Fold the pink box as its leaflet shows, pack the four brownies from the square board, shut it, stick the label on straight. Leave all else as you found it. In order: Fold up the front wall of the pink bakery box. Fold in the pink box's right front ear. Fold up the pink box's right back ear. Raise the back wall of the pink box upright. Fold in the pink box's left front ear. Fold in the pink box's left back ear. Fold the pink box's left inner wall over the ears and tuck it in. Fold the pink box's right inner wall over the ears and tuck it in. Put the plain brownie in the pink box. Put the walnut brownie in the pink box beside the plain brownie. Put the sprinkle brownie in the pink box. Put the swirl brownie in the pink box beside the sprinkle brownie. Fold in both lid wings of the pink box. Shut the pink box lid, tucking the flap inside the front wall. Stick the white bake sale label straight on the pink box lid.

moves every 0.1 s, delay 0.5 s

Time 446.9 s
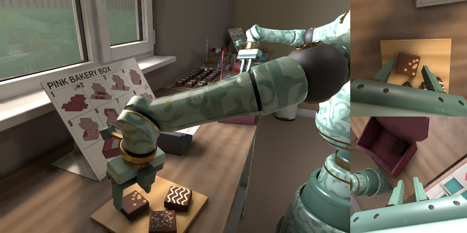C523 R586572547473589462438514577024e673529567 L474598355482596519573500568068e553523343

L500500500500500501497
hold
hold
L501499500500500500497
hold
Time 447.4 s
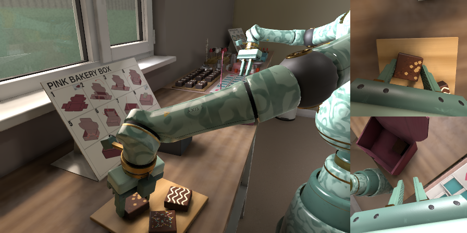C523 R586572547473589462438514577024e673529567 L474603355482597519573500568059e552526345

hold
hold
L500499500500500500497
L500499500500500500496
hold
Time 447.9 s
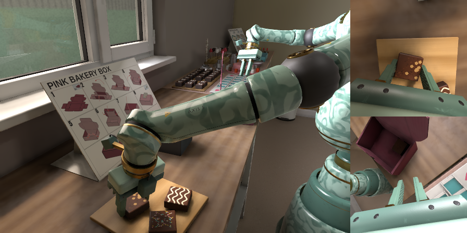C523 R586572547473589462438514577024e673529567 L474603355481596519573501568054e552525344

L500498500
L500488500
L501474501
L507459508
L514452520
L525463535500497499500
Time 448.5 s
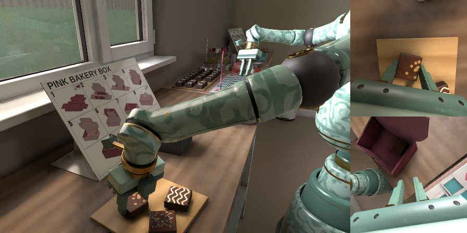C523 R586572547473589462438514577024e673529567 L474603355481596519573501568050e552525344

L534480548500494499500
L540490553500493499500
L542495554501493499500e506493493
L543497554501493499500e501496499
L544498554501494499500e496498504
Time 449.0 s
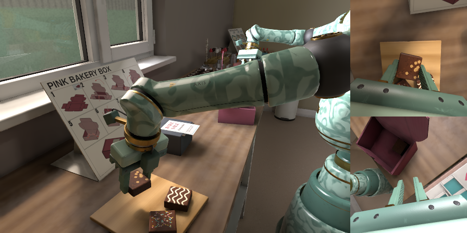C523 R586572547473589462438514577024e673529567 L477587360481596519573501568050e556517336

L545499553500494499500
L544500553500493499500
L545501553500493499500
L545501552500494500500
L544500552501494500500
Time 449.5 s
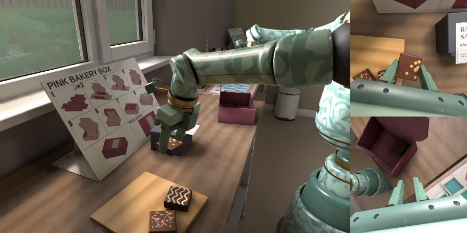C523 R586572547473589462438514577024e673529567 L497580387479596516564501577050e561513330

L543500552501493499500e475501544
L542501552500493499500
L541501553500493500500
L540501554500493500500
L539500555501493500500
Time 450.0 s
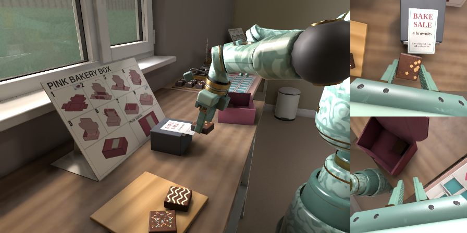C523 R586572547473589462438514577024e673529567 L521581416477596513554501584050e553514340

L537500557501493499500
L535500558500493499500
L533500559500493500500
L531499560501494500500
L528498561501494500500
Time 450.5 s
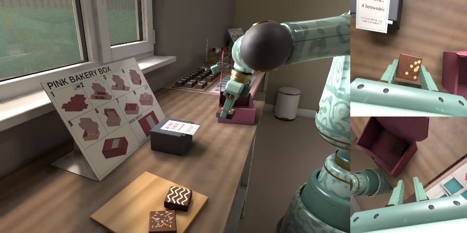C523 R586572547473589462438514577024e673529567 L542581442476596511544501590050e541515370

L524498562501494500500
L521498563501494499500
L518498560501494499500
L513498547501495500500
L508498532502497500500
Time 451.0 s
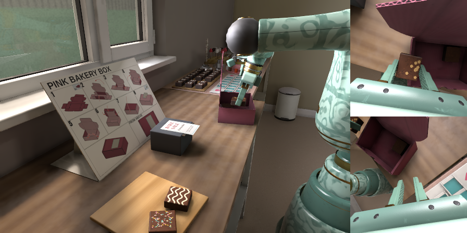C523 R586572548473589462438514577024e673529567 L561582474475596507532501595050e544514410

L503498516502499500500
hold
hold
hold
hold
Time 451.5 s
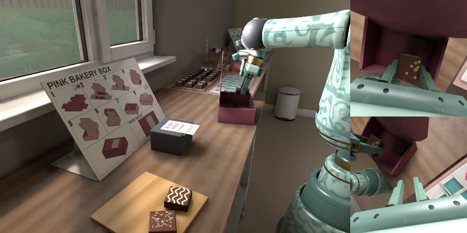C523 R586572548473589462438514577024e673529567 L574581508474597504519501598050e563515440

hold
hold
hold
L499499500
hold
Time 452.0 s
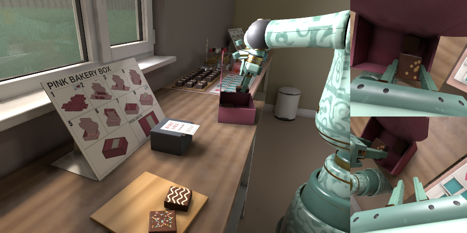C523 R586572548473589462438514577024e673529567 L575581512474597505518500598050e566516442

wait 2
L504509499
L507521499
L505533499
L502540499
L500536500
L499527500
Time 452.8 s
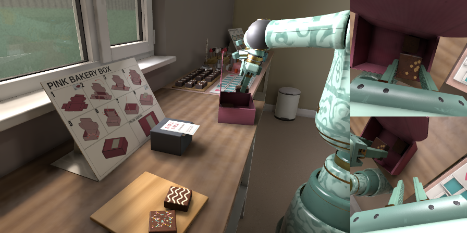C523 R586572548473589462438514577024e673529567 L574581512475597505518500598050e566516442

L499519500
L499513500
L499506500
L500502499500501500521
hold
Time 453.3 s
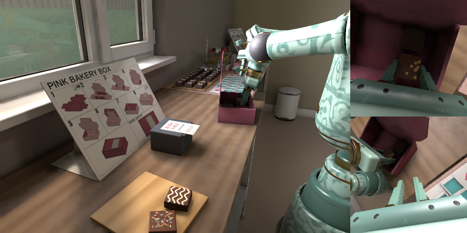C523 R586572548473589462438514577024e673529567 L576597512475597505518500598050e569526443

hold
L500499500
L500497500
L500487500
L500475500
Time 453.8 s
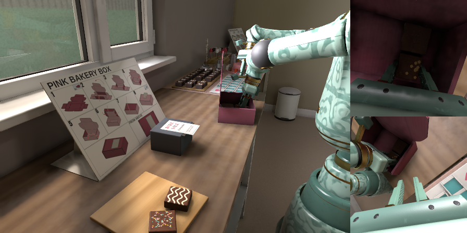C523 R586572548473589462438514577024e673529567 L575605512474597505519500598054e571530443

L501462499
L499455496
L490462479500504500500
L481474460500509500500
L474486447499512500500
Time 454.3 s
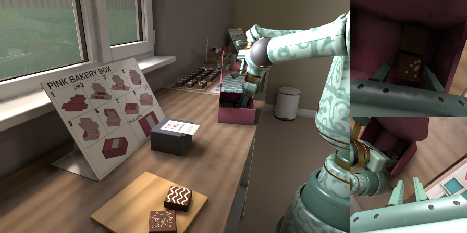C523 R586572548473589462438514577024e673529567 L575601512475597505519500598071e570529443

L471492441499513500500
L471496439499514500500
L471496439499514500500e473503431
L471497439499514500500
L471498439499514500500
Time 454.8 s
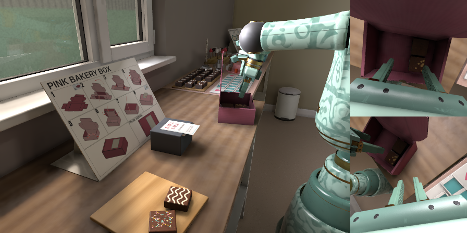C523 R586572548473588462438514577024e673529567 L571583504475596508526499597071e558517434

L472499439499513500500
L472499439499513500500
L471500439499514500500
L471501440500514500500
L472501440500514500500
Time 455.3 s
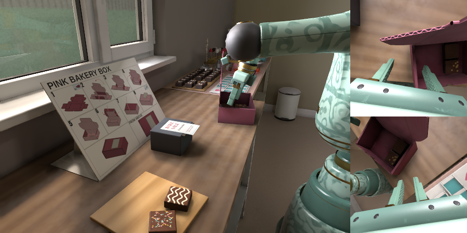C523 R586572547473588462438514577024e673529567 L554580469477596514552500585071e541516398

L472501440499514500500
L472502440499513500500
L471503440499513500500
L471503441500514500500
L472503441500514500500
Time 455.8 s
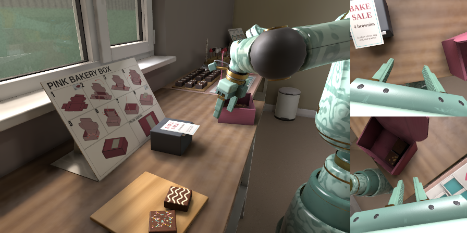C523 R586572547473588462438514577024e673529567 L538580436481596520572500569071e544517358

L472504441499514501500
L471504441499514501500
L471505441500514501500
L472506441500514501500
L472507441499514501500
